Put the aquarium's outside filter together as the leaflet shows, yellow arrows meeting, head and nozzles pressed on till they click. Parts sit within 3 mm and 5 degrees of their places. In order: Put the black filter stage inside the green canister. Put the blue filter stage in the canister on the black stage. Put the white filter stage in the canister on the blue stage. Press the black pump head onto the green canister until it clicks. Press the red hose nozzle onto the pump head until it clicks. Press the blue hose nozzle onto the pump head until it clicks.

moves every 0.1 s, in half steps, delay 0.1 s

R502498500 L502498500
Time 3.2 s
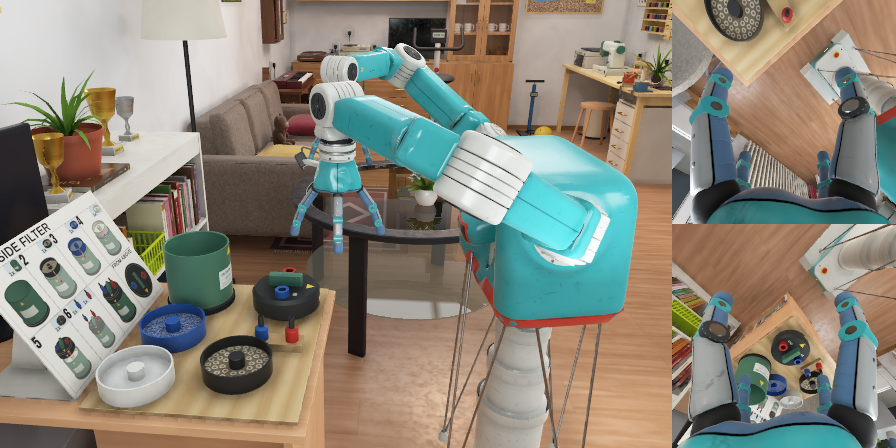C522 R503592581501600500501500400126t500427623i572500623m500572623r428500623e546542638 L502592470501600500499500600126t500573623i573500623m500427623r427500623e546550414

B500500498
B499500493
B499500485
R504496501 B498500476
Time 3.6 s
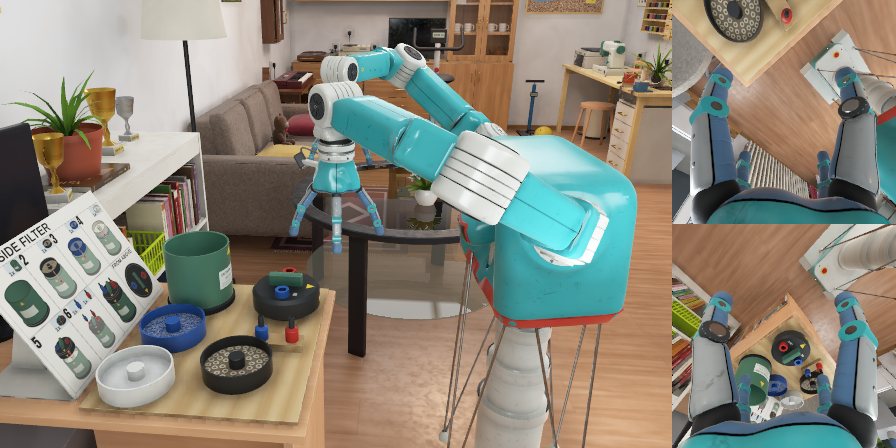C522 R504592582501600500499500400126t500427623i572500623m500572623r428500623e549542639 L501592472501600500501500600126t500573623i573500623m500427623r427500623e545551415

L502496502 B497499469
L502496502 B497498463
R502498502 B496497457
L498498502 B496496450
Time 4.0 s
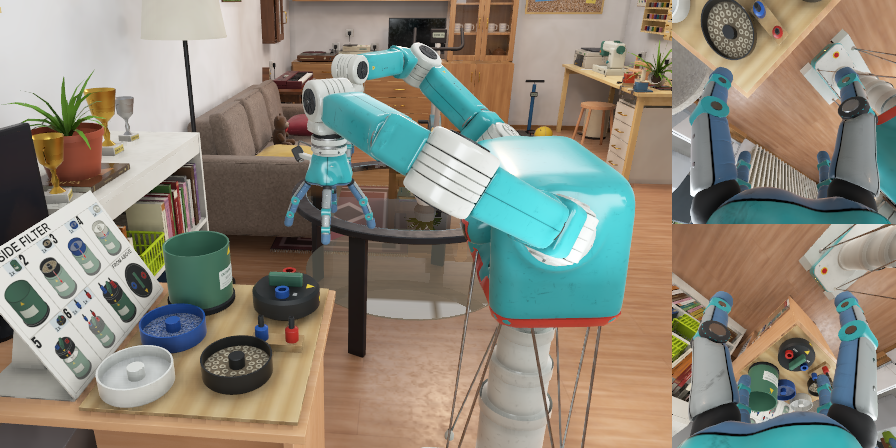C522 R512592592501600500489500401126t500427623i572500623m500572623r428500623e562542643 L497592482501600500511500599126t500573623i573500623m500427623r427500623e534550421

B496494443
B495492438
B494491432
R502496502 B494489426
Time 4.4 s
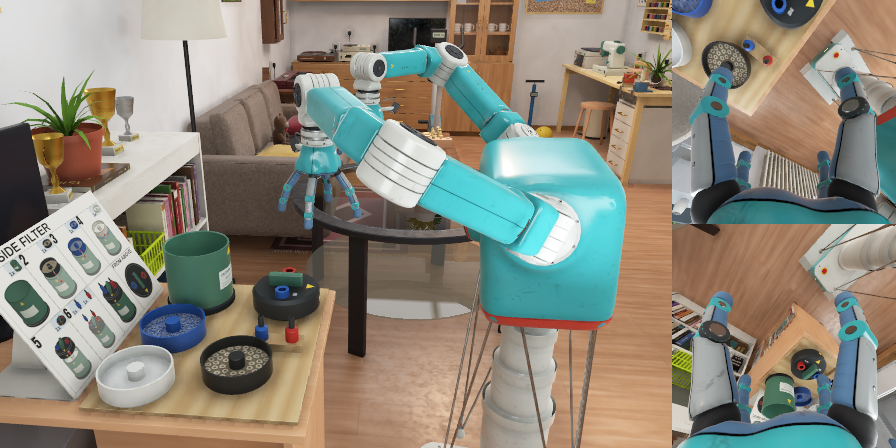C522 R525592605501600500472500404126t500427623i572500623m500572623r428500623e583542648 L492592500501600500527500596126t500573623i573500623m500427623r427500623e519550434

L502498502 B494486420
B494484415
R502498500 B494482410
L502496500 B494479407
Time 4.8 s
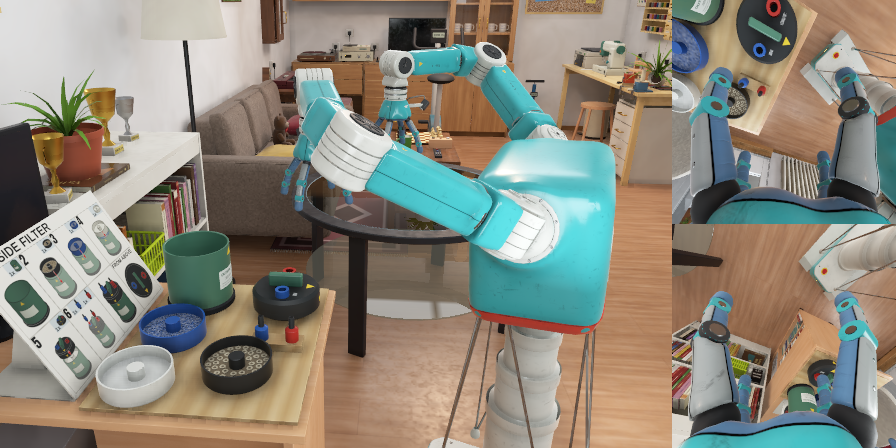C522 R546592619501600500453500412126t500427623i572500623m500572623r428500623e611542648 L491592523501600500547500588126t500573623i573500623m500427623r427500623e503550453

B495477403
B497475398
L501498504500502500500 B498472402
B497470411
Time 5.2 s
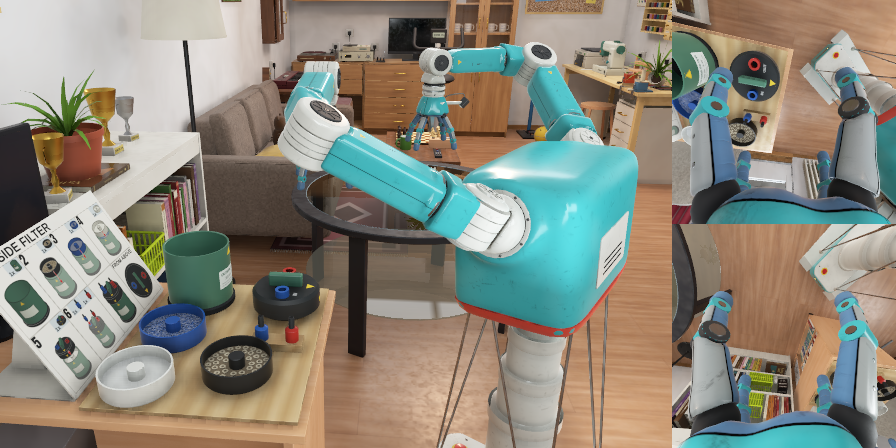C522 R574592631500600499431500428126t500427623i572500623m500572623r428500623e644542642 L496592553501600499569500572126t500573623i573500623m500427623r427500623e488550481

B497467416
B497464416
B497461421
B496459426
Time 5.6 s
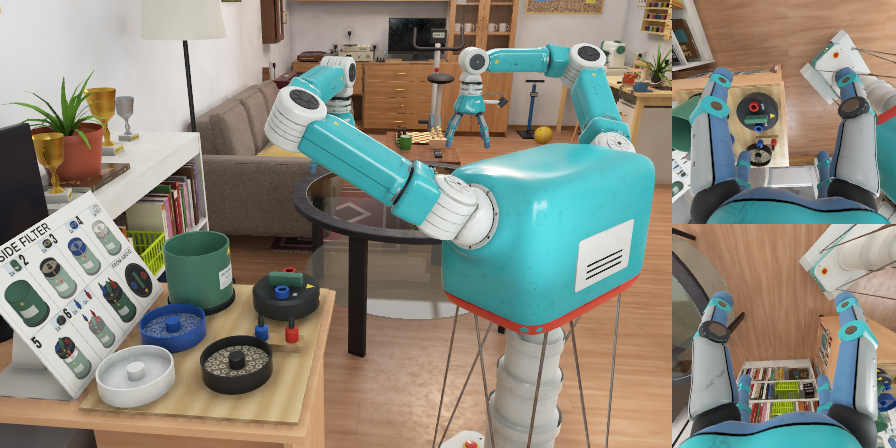C522 R599592635500600499416500446126t500427623i572500623m500572623r428500623e671542629 L505592578501600499584500554126t500573623i573500623m500427623r427500623e481550511

R500496498 L499498496 B496456431
B496454433
B496452440
L500498498 B496449449
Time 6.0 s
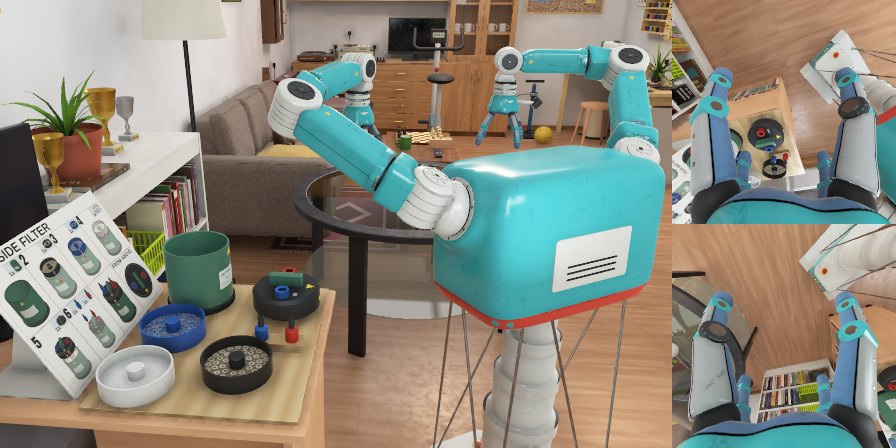C522 R622592635500600499407500464126t500427623i572500623m500572623r428500623e690542614 L518592598501600499594500535126t500573623i573500623m500427623r427500623e480551537

B497447457
B497445465
B497443477
R495498497 L495496497500498500500 B496442479
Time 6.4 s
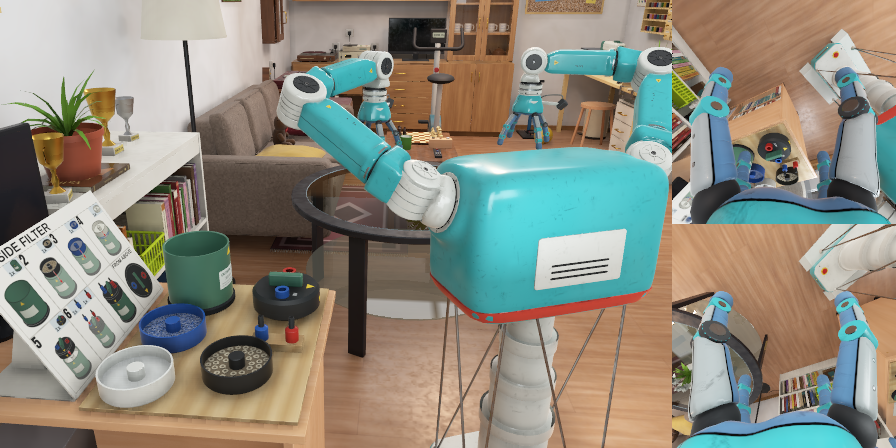C522 R634592633500600499403500476126t500427623i572500623m500572623r428500623e699542604 L526592609500600499597500524126t500573623i573500623m500427623r427500623e482551552

B496441478
L503496495 B496441480
B497440490
hold
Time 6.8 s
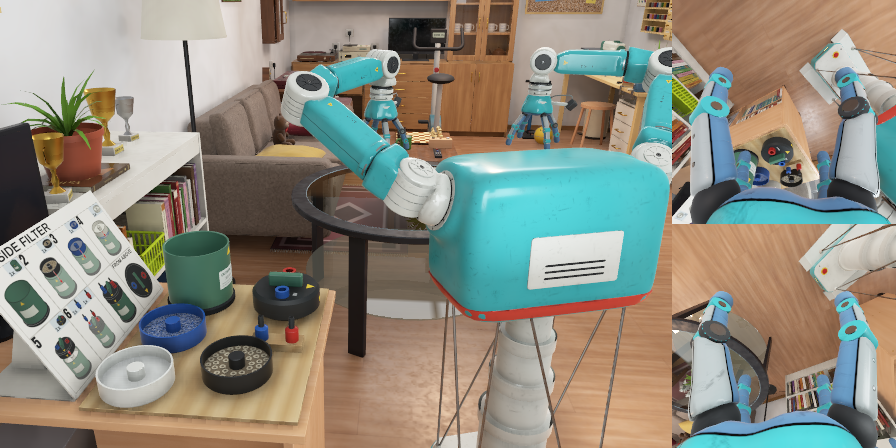C522 R640592632500600499402500481126t500427623i572500623m500572623r428500623e704542599 L531592614500600499598500519126t500573623i573500623m500427623r427500623e484550560

hold
hold
R500496498 L500496498
hold
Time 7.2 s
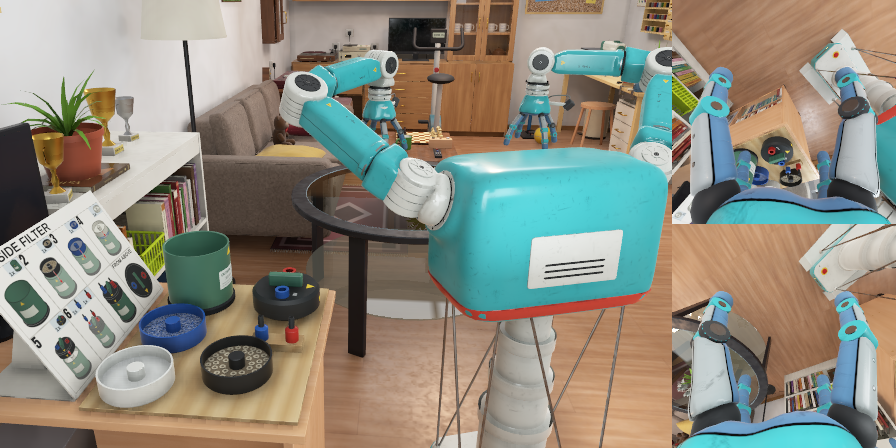C522 R637592632500600499402500479126t500427623i572500623m500572623r428500623e702542601 L529592612500600499598500521126t500573623i573500623m500427623r427500623e483550557

hold
hold
L485498486500502500500t500493500i493500500m500507500r507500500 B500500501
L468498469500506500500t500488500i488500500m500512500r512500500
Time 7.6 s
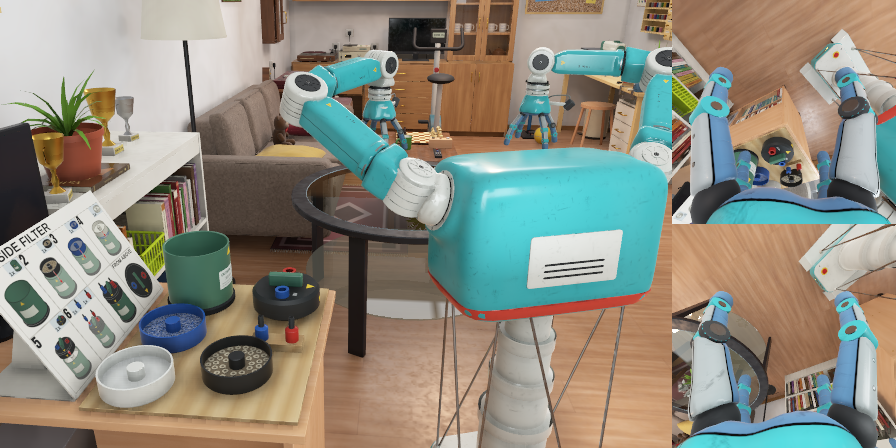C522 R637592633500600499402500479126t500427623i572500623m500572623r428500623e702542602 L528592611500600499598500521126t500571623i571500623m500429623r429500623e482551556

L441500451502512500500t500489500i488500500m500511500r511500500
R506498499 L432506447500518500500t500491500i491500500m500509500r509500500
L423502432500520500500t500499501i494500501m500506501r506500501
R499494494 L414504425500520500500t500486502i475500501m500525501r525500501
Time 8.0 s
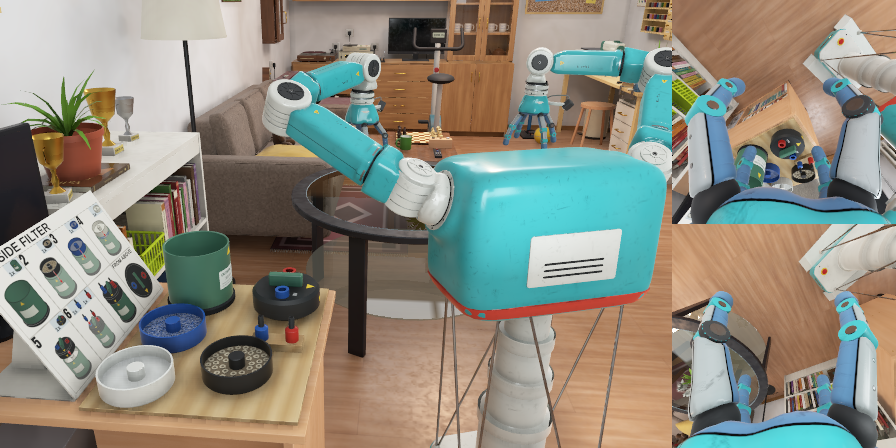C522 R638592632500600499402500479126t500427623i572500623m500572623r428500623e702542601 L514593600501600500600500509104t500559624i558500624m500442624r442500624e472554542

R496498501 L411510428500520500500t500501499i499500499m500502499r502500499
L413512430498522502500t500501499
L415510427498524502500t500504498
R499496496 L412510426500524500500i505500499
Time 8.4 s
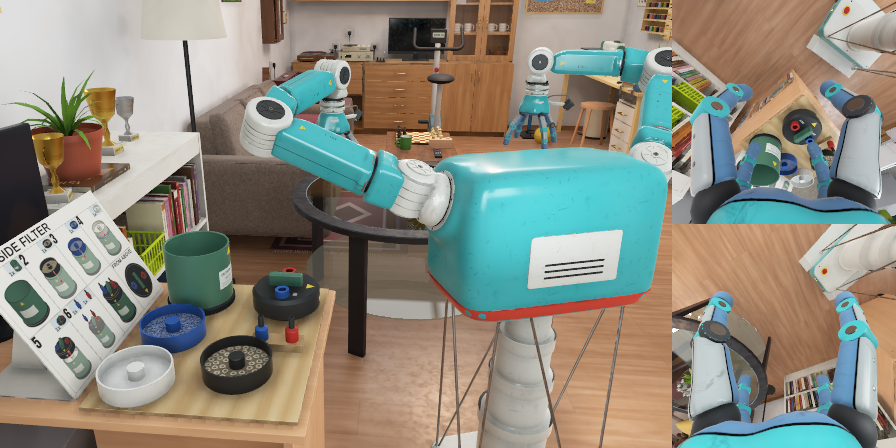C522 R637592632500600499402500479126t500427623i572500623m500572623r428500623e702542601 L494596584500600500600500492098t500558624i555500623m500446623r446500623e465560520

L413512428500524500500
L415512429500524500500
R502498500 L417512431500522502500
L415512429500522502500e511522423
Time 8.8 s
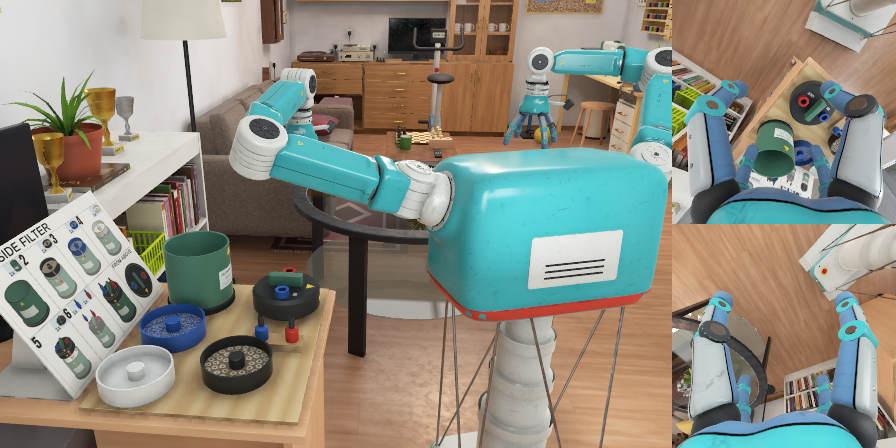C522 R637592632500600499402500479126t500427623i572500623m500572623r428500623e702542601 L475599569500600500597500475099t500557623i556500623m500444623r444500623e465564499

L415514429498522500500
L415514431500522500500
R500498500 L417516431498520500500
L424512436500518500500
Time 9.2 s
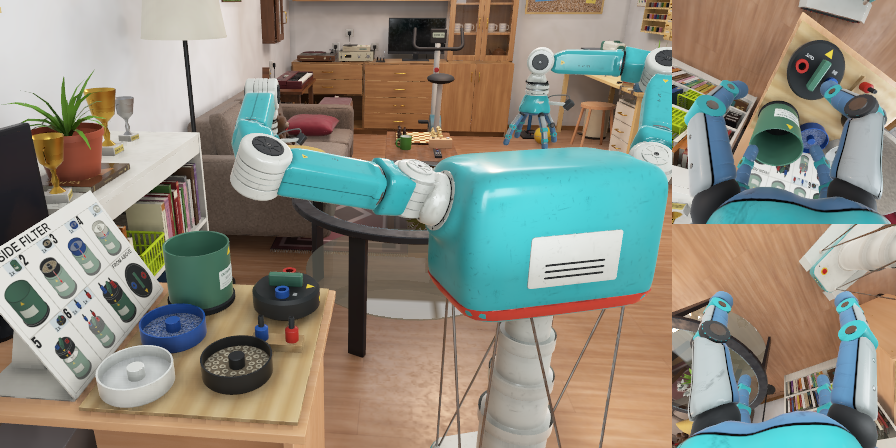C522 R637592632500600499402500479126t500427623i572500623m500572623r428500623e702542601 L457602554500600500591500460099t500557623i556500623m500444623r444500623e469569485

L443510453500514500500
L462506468500508502500
L483502485
L495498495
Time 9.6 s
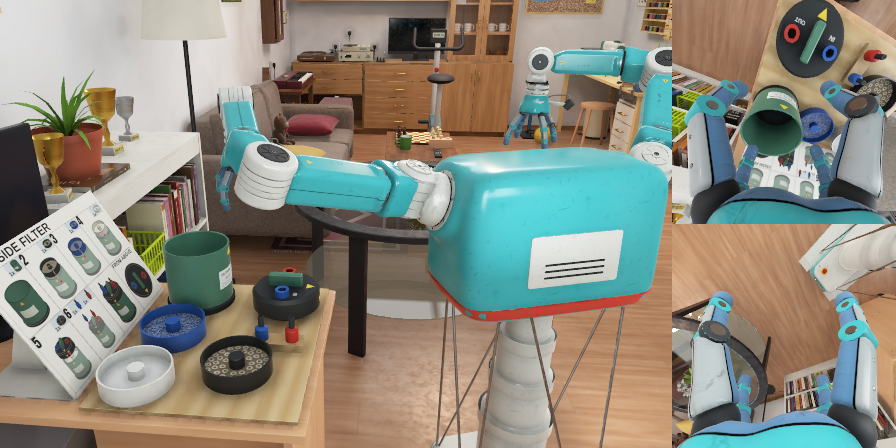C522 R637592632500600499402500479126t500427623i572500623m500572623r428500623e702542601 L448604546500600500588500453099t500557623i556500623m500444623r444500623e471570480

hold
hold
hold
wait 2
L500496500
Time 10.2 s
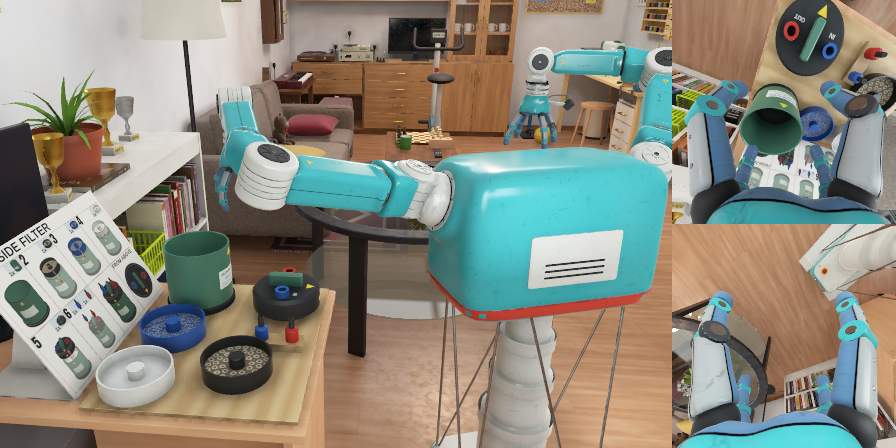C522 R637592632500600499402500479126t500427623i572500623m500572623r428500623e702542601 L448604546500600500589500454099t500557623i556500623m500444623r444500623e471570480

hold
L502496498
L502496498
hold
R500498498
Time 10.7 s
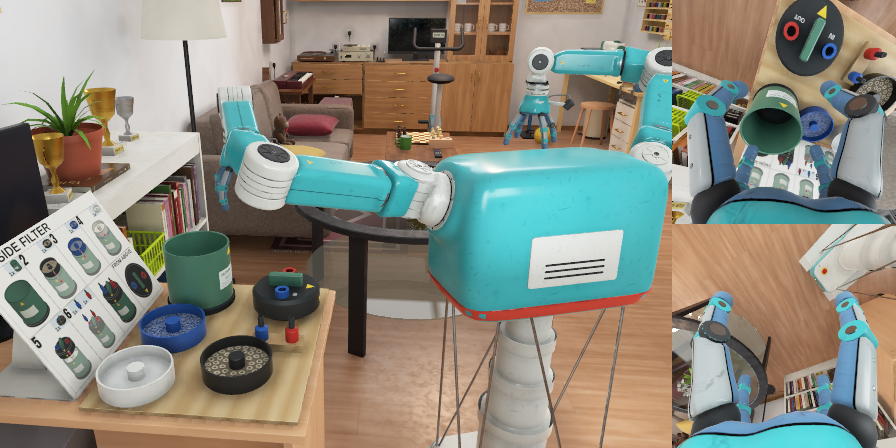C522 R637592632500600499402500479126t500427623i572500623m500572623r428500623e702542601 L448604546500600500589500454099t500557623i556500623m500444623r444500623e471570480

B501499508
B504500521
L500498498 B507500537
R498498500 L497500496 B509501551
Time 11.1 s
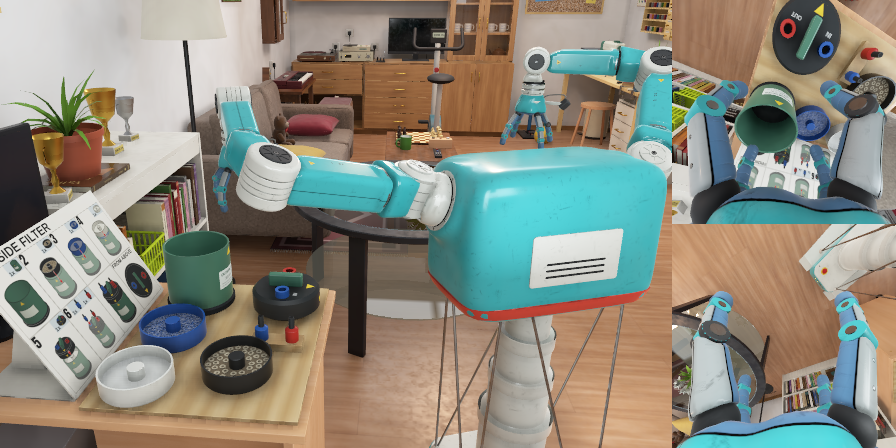C522 R632591635500600499403500475126t500427623i572500623m500572623r428500623e698542607 L447604540500600500591500458099t500557623i556500623m500444623r444500623e473570475

R496498501 B511502563
L500498498 B512504571
B513506574
B514508571
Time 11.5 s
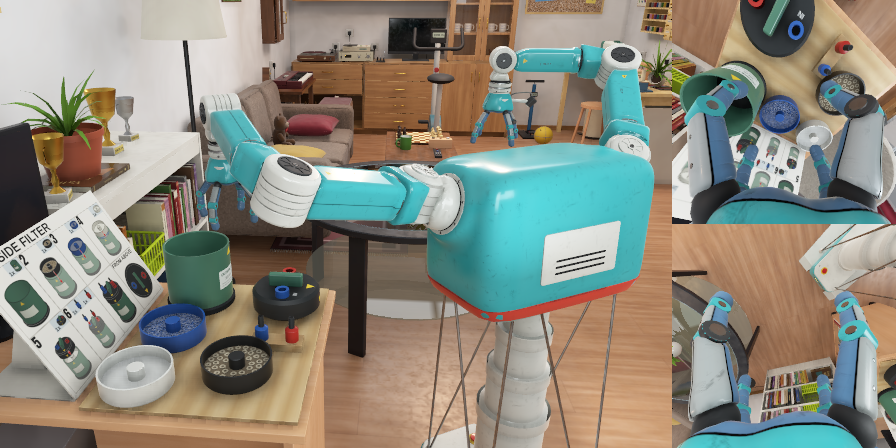C522 R607591642500600499411500455126t500427623i572500623m500572623r428500623e678542629 L446604511500600500597500477099t500557623i556500623m500444623r444500623e485570453

B514510563
B513511553
B511513541
L500496500 B509515528
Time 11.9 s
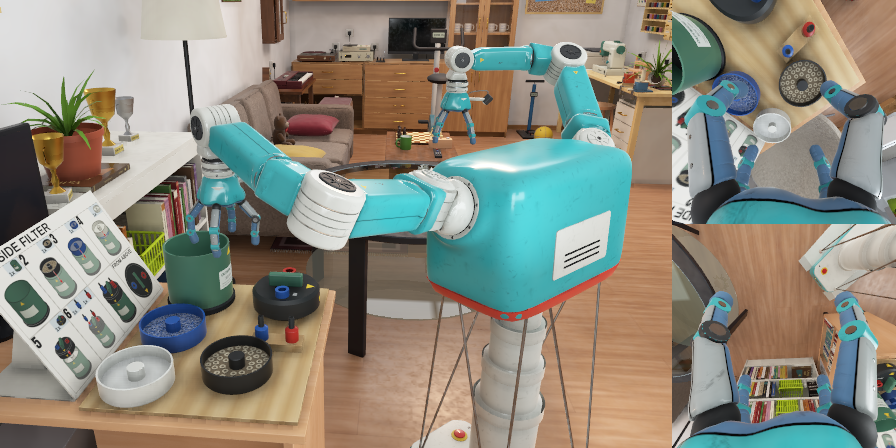C522 R582592646501600499421500438126t500427623i572500623m500572623r428500623e653542647 L450604485500600500600500497099t500557623i556500623m500444623r444500623e501570436

B506516516
R502498502 L498498502 B503517504
R506496499
hold
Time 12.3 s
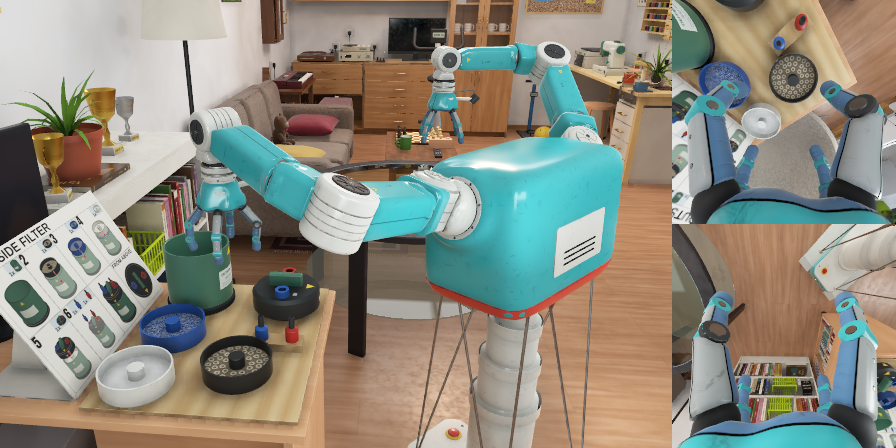C522 R578592647501600499423500436126t500427623i572500623m500572623r428500623e649542650 L451604482500600500600500501099t500557623i556500623m500444623r444500623e502570434

hold
hold
hold
hold
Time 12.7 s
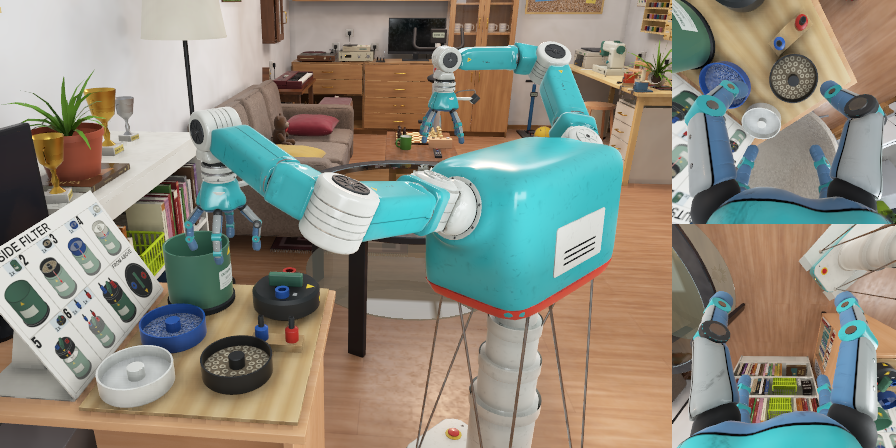C522 R578592647501600499423500436126t500427623i572500623m500572623r428500623e649542650 L450604482500600500600500501099t500557623i556500623m500444623r444500623e502570434

hold
hold
L504512499t500491500i493500500m500507500r507500500 B500500500
L506528497t500485500i487500500m500513500r513500500
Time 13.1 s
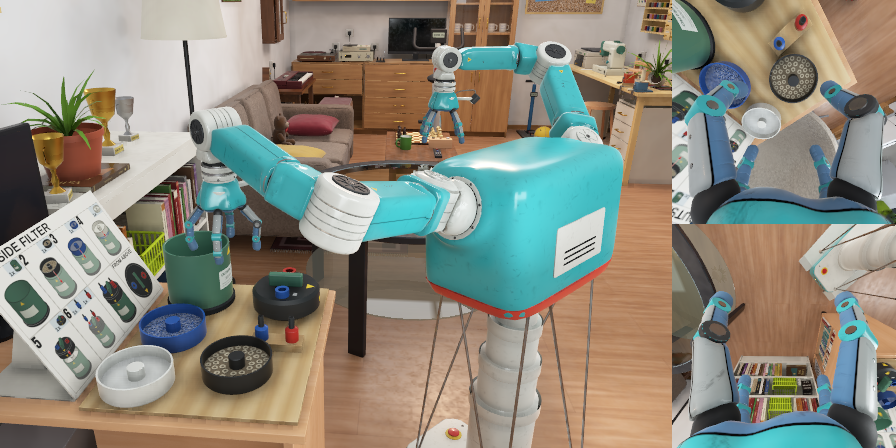C522 R578591647501600499423500436126t500427623i572500623m500572623r428500623e649542650 L451605482500600500600500500097t500555623i555500623m500445623r445500623e503570434

L509550494m500513500r513500500
L513570494t500493500i488500500m500513500r513500500
L513582496i488500500m500512500r512500500
L513586496t500498500i488500500m500512500r512500500e514508489
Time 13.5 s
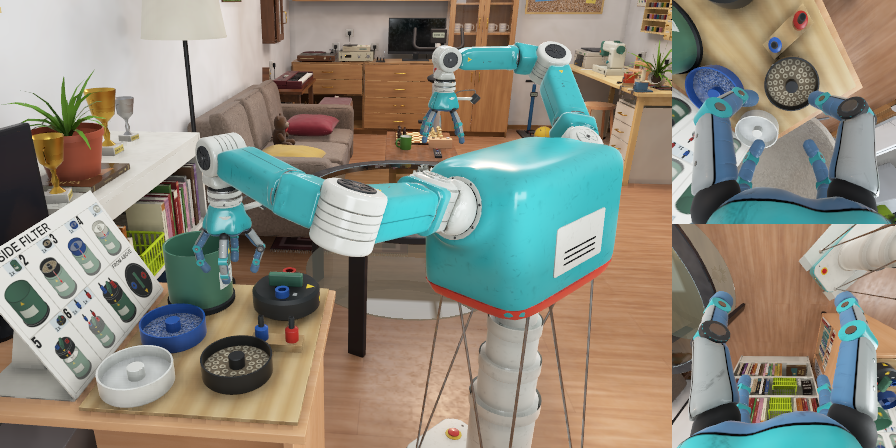C522 R578591647501600500423500436126t500427623i572500623m500572623r428500623e649542650 L453620481500600500600500501069t500543623i540500623m500460623r460500623e506570432

L513588494t500492500i488500500m500512500r512500500e509510492
L513588494t500488500i495500500m500505500r505500500e507504495
L513584494t500488500i495500500m500504500r504500500e500502500
L511574496t500497499i493500499m500506499r506500499e494502503
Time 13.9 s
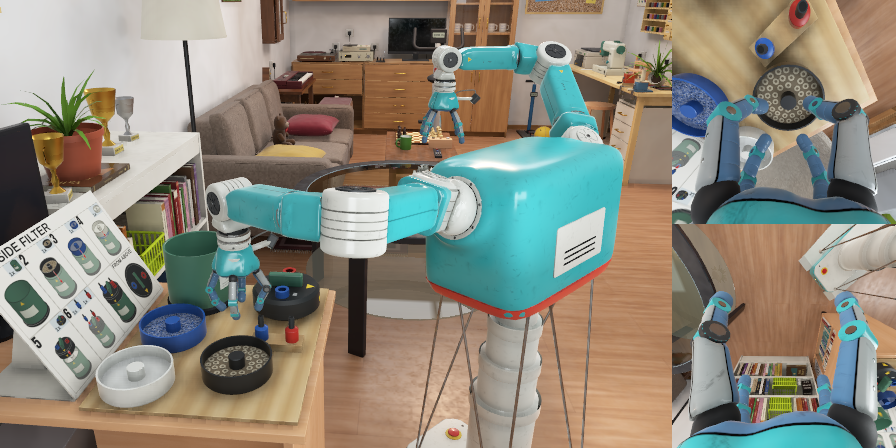C522 R578592647501600499423500436126t500427623i572500623m500572623r428500623e649542650 L456639480500600500600500501048t500532623i531500623m500470623r470500623e508572431

L508552499t500487495i476500491m500524491r524500491
L506534497t500495499i494500499m500505499r505500499
L504514497t500486496i486500494m500514494r514500494
L502502498498500500500t500504502i511500504m500489504r489500504
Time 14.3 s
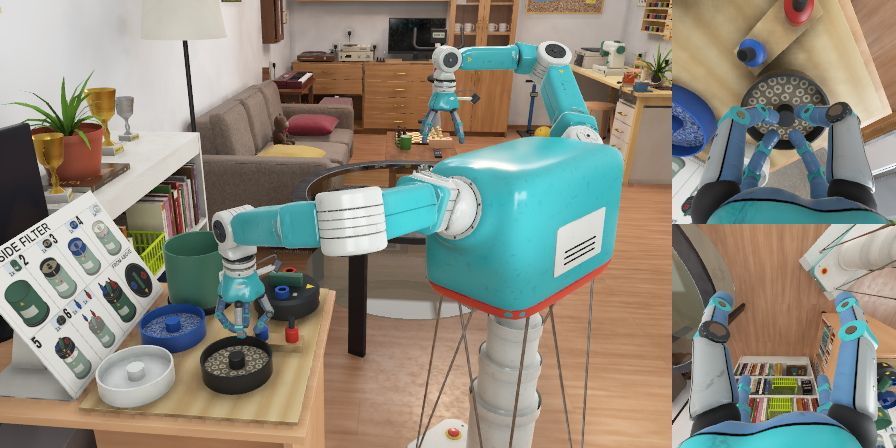C522 R578592647501600500423500436126t500427623i572500623m500572623r428500623e649542650 L457648479500600500600500501026t500522621i517500620m500482619r482500619e507571431

Lt500505503r490500504
hold
Lt500503501m500494502
L500498500t500501500
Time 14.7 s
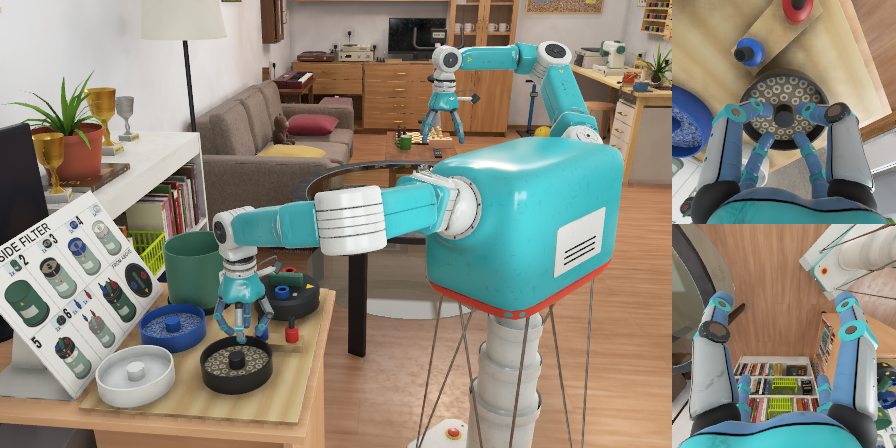C522 R578592647501600499423500436126t500427623i572500623m500572623r428500623e649542650 L457648479500600500600500501040t500527623i526500623m500473623r473500623e506571431

hold
hold
L492502491
L485510484
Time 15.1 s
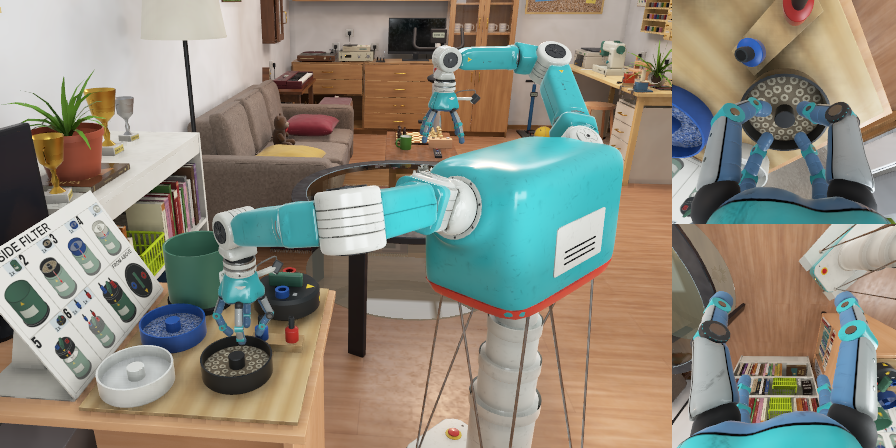C522 R578592647501600499423500436126t500427623i572500623m500572623r428500623e649542650 L456648479500600500600500501041t500528623i527500623m500472623r473500623e506571432

L484526480
L485538482
L490536488
L497528494
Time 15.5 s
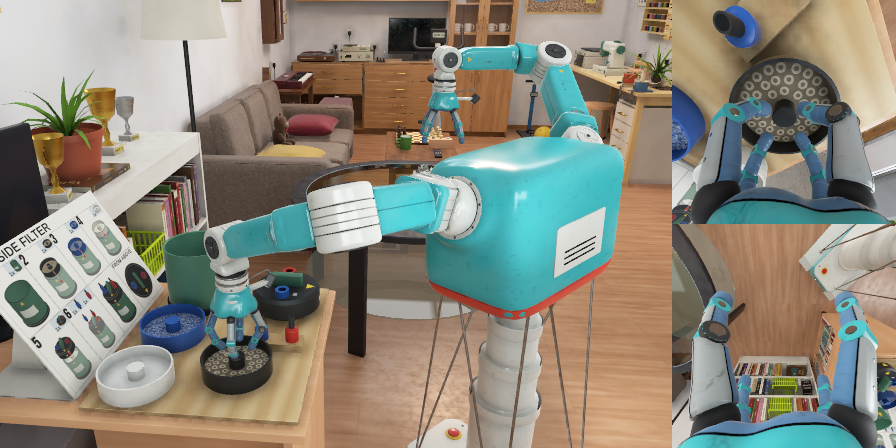C522 R578592647501600500423500436126t500427623i572500623m500572623r428500623e649542650 L453656475500600500600500501041t500528623i527500623m500472623r473500623e503571433

L500522498e492506503
L500518500
L500510500
hold
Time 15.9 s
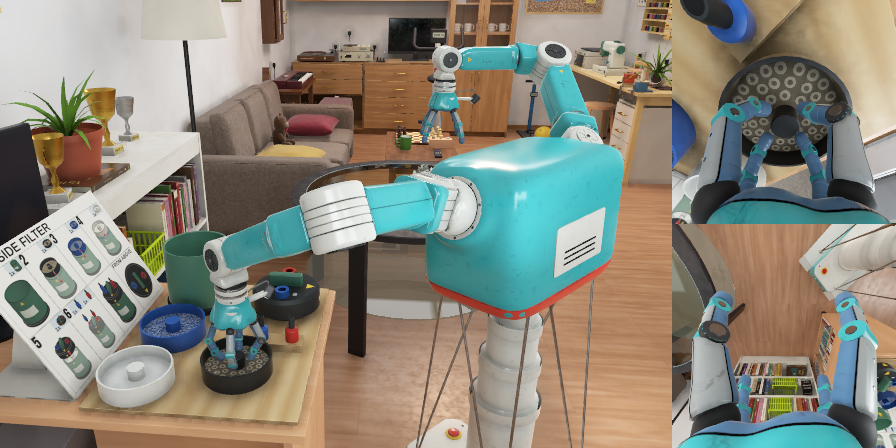C522 R578592647501600499423500436126t500427623i572500623m500572623r428500623e649542650 L453660475500600500600500501041t500528623i527500623m500472623r473500623e502571434

hold
hold
Lt500495500i496500500m500505500r505500500
hold
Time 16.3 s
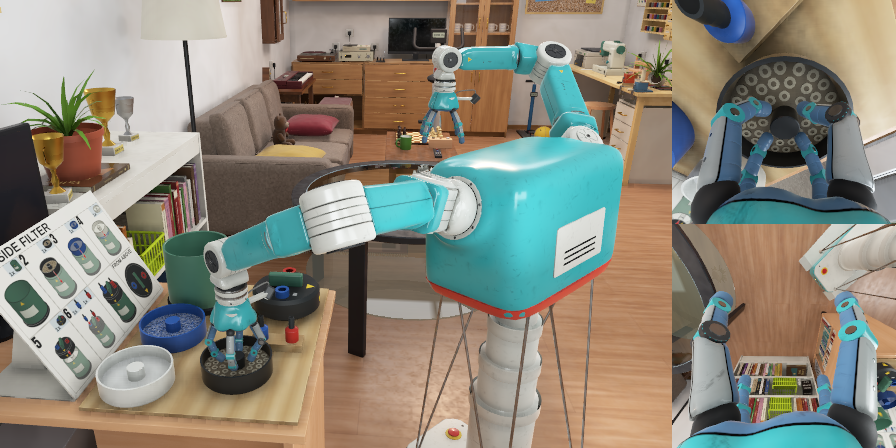C522 R578591647501600500423500436126t500427623i572500623m500572623r428500623e649542650 L453660475500600500600500501040t500527623i527500623m500473623r473500623e502571434

Lt500495500i496500500m500505500r505500500
Lt500495500i496500500m500505500r506500500
Lt500495500i496500500m500505500r506500500
Lt500499500i496500500m500505500r501500500
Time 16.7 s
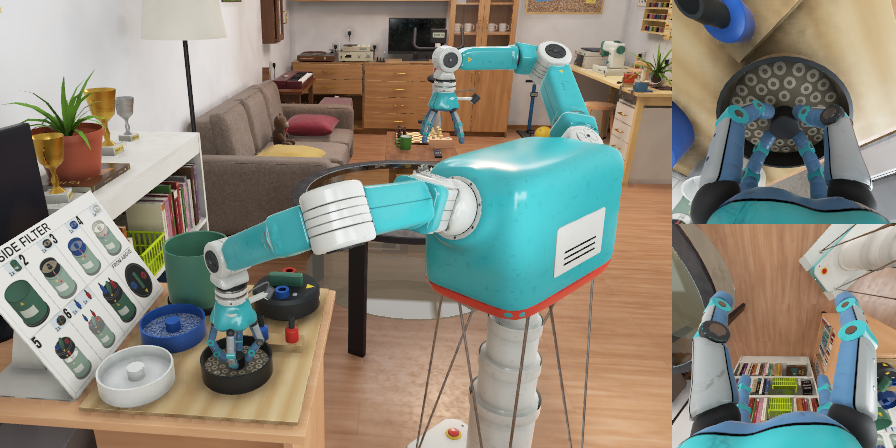C522 R578591647501600500423500436126t500427623i572500623m500572623r428500623e649542650 L453660475500600500600500501029t500521624i522500623m500479624r478500624e502571434

Lt500501499i496500500m500501499
Lt500492497i491500497m500511496r512500495
Lt500478489i474500485m500528484r530500483
Lt500472484i467500476m500535475r538500474
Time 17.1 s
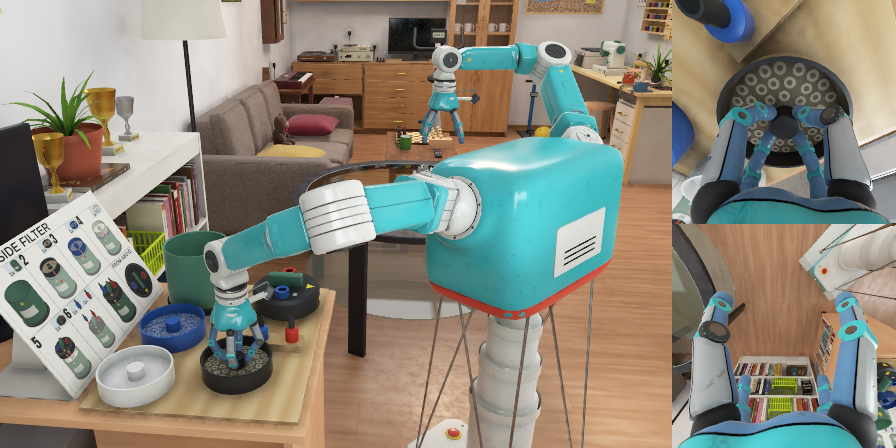C522 R578592647501600500423500436126t500427623i572500623m500572623r428500623e649542650 L453660475500600500600500501026t500520623i520500623m500480623r480500623e502571434

L500488500t500474484
L500468500m500534476
L500442502t500472482i465500474m500537472r539500470
L501414504500502500500t500473482r538500471
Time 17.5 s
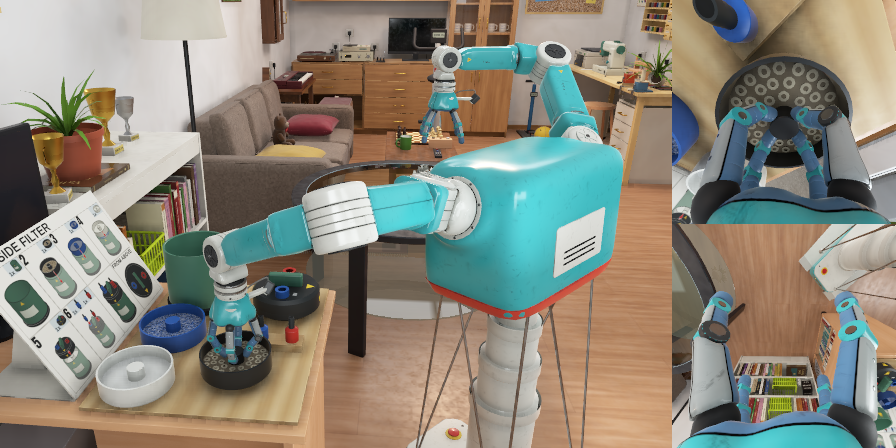C522 R577592647501600500423500436126t500427623i572500623m500572623r428500623e649542650 L453654475500600500600500501025t500519623i519500622m500481623r480500623e504571433

L494398515t500472482r539500470e515502491
L486398535500502500500t500470479i462500469m500540467r541500465e491502506
L475406553500502500500t500467476i459500464m500542462r544500460e467496522
L469418568502504500500
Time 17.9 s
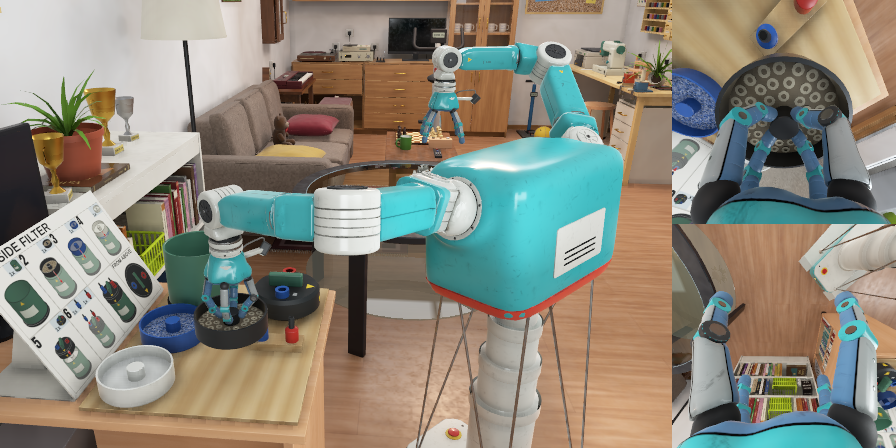C522 R578591647501600500423500436126t500427623i572500623m500572623r428500623e649542650 L449633482500600500600500499024t500519623i519500622m500481623r481500623e503571434

L465432579t500467475
L460442586500502500500
L459452590500504500500
L457460595500504500500
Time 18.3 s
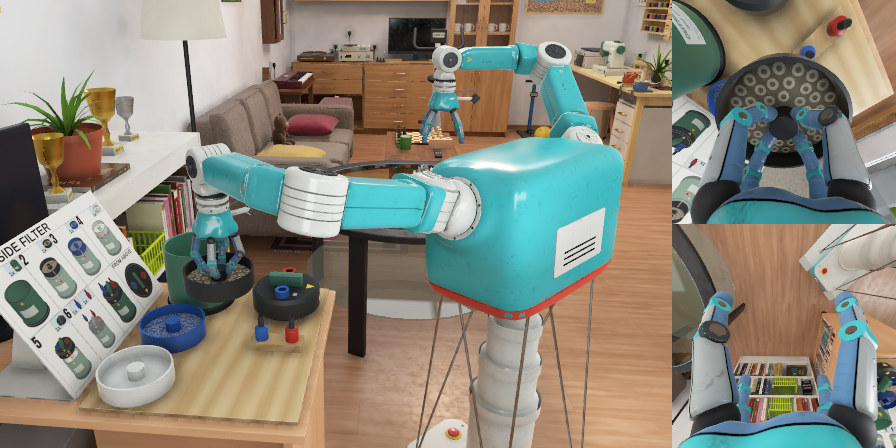C522 R577591647501600500423500436126t500427623i572500623m500572623r428500623e649542650 L441621501500600500600500496024t500519623i519500622m500481623r481500623e489567446

L455468595
L456476597500502500500
L456484597500504502500e451486596
L454488599500504502500e460486600
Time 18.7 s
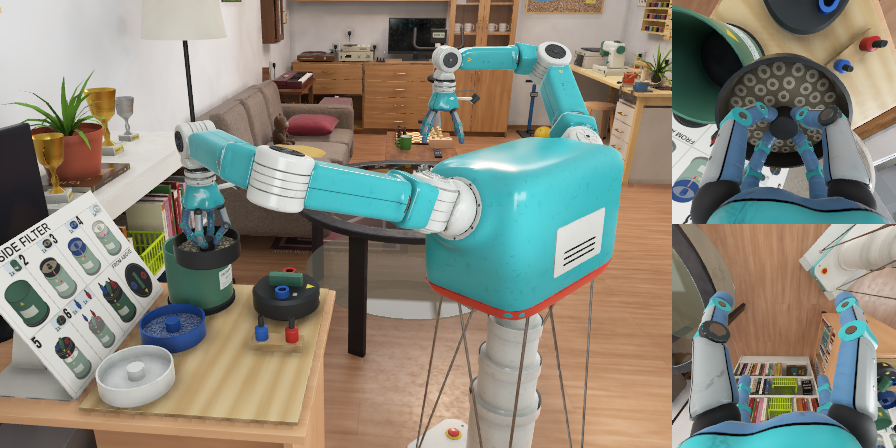C522 R577592647501600500423500436126t500427623i572500623m500572623r428500623e649542650 L431617522501600500600499494024t500519622i519500622m500481623r481500623e477564466

L456494597
L459504590500502500500
L466508575
L477508553500502502500
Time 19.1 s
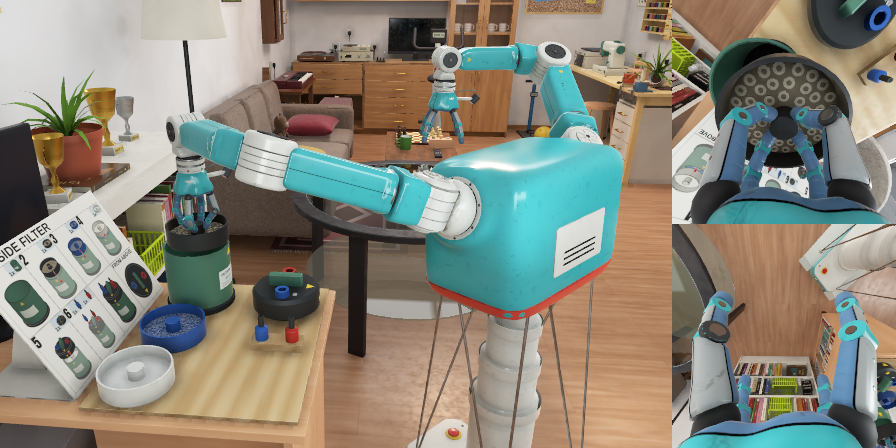C522 R577592647501600500423500436126t500427623i572500623m500572623r428500623e649542650 L421618542501600499600499492024t500519622i519500622m500481623r481500623e470565488

L487504529
hold
hold
hold
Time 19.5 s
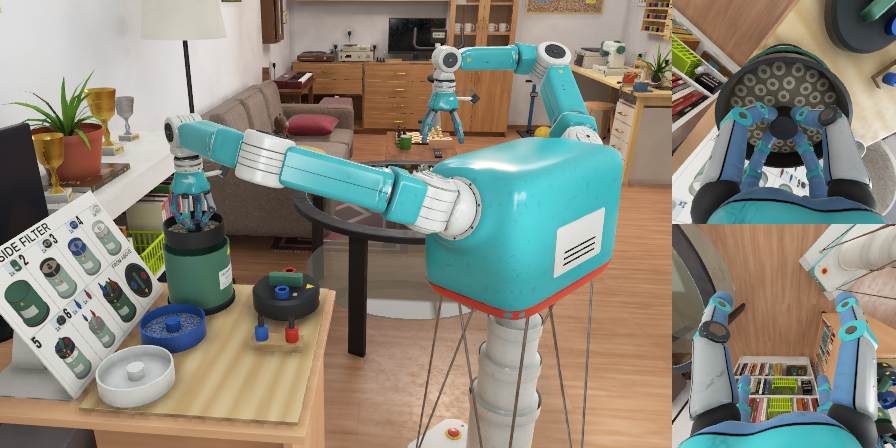C522 R577592647501600500423500436126t500427623i572500623m500572623r428500623e649542650 L420619546500600499600500492024t500519622i519500622m500481623r481500623e469566493

hold
hold
L502494498
hold
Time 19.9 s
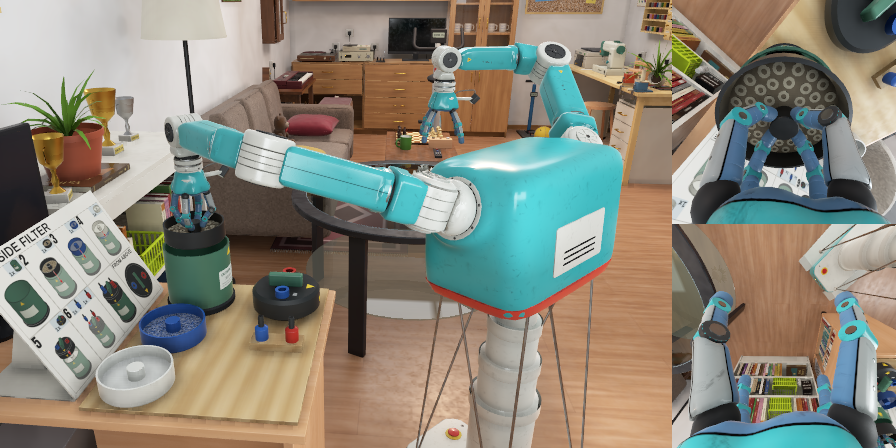C522 R577592647501600499423500436126t500427623i572500623m500572623r428500623e649542650 L419619546500600499600500492024t500519622i519500622m500481623r481500623e469566493

hold
L502504498
L502516498
L502522498
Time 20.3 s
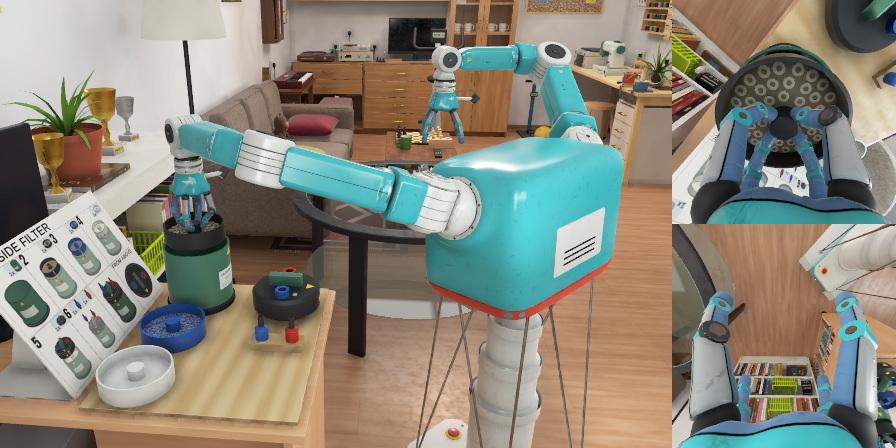C522 R577592647501600499423500436126t500427623i572500623m500572623r428500623e649542650 L419621546500600500600500492024t500519622i519500622m500481623r481500623e469567492

L502526498
L500538498
L500548498
L502546500
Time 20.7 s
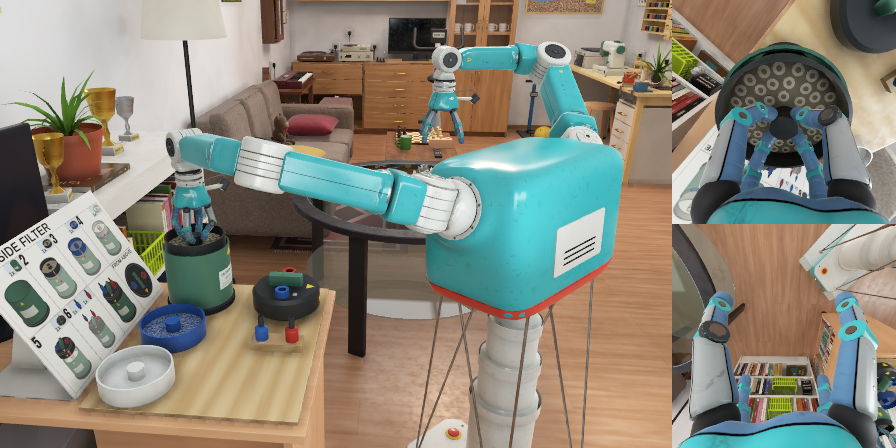C522 R577592647501600499423500436126t500427623i572500623m500572623r428500623e649542650 L419630545500600499600500492024t500519622i519500622m500481623r481500623e468570492

L502534500
L502514500
L502500498
hold
